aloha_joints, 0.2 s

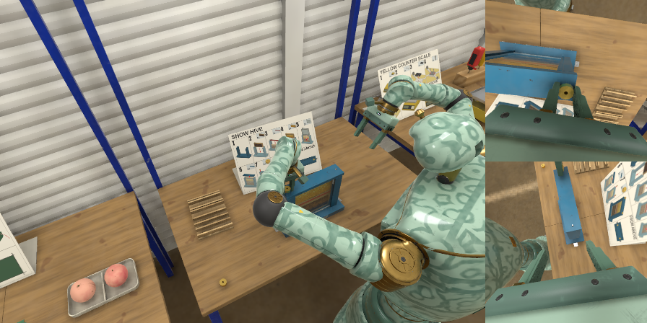R joints 92 70 -56 132 -98 96 -35, 381 -196 366, 17 50 -85, 95 -33 0, 74. L joints 115 25 -108 94 -104 93 -168, 509 100 244, 1 -1 -100, 43 90 0, 25. Torso joints 298. Base. Camera 34 685 1139, 56 -45 -70, -70 -71 -9
[2.012, 0.430, -1.883, 1.633, -1.813, 1.626, -2.933, 0.23, 1.611, 1.219, -0.984, 2.298, -1.713, 1.678, -0.613, 0.68, 0.298, 0.000, 0.000, 0.000]

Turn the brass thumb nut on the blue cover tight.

[2.014, 0.425, -1.886, 1.628, -1.813, 1.635, -2.930, 0.33, 1.610, 1.218, -0.984, 2.298, -1.714, 1.677, -0.613, 0.68, 0.298, 0.000, 0.000, 0.000]
